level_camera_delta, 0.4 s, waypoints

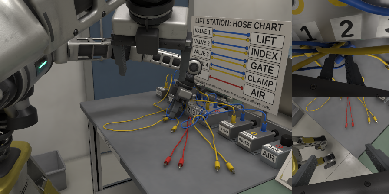R 12 114 472, 4 85 52, 99 5 -16, 100. L 103 413 974, -38 92 -3, 7 0 -100, 22. Base. Camera 431, 0 33 94, 100 0 0

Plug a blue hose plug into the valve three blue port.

R500499500 L498504500500499501478 B500500500
